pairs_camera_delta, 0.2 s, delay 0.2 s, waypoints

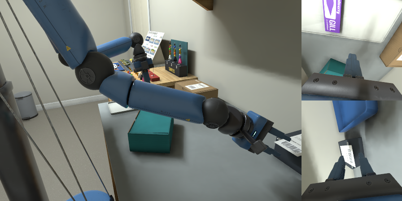R 356 122 571, 89 41 23, -45 88 18, 40. L -13 -83 1041, 27 95 16, 93 -31 22, 0. Base. Camera 449, -6 -92 -38

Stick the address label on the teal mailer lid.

R: position x=+28 y=+0 z=+15 rotation rx=+0.0 ry=+0.0 rz=+0.1 | L: position x=+0 y=+1 z=+0 rotation rx=+0.3 ry=-0.1 rz=+0.1 | base forward=+0 left=+0 turn_left=+0.0
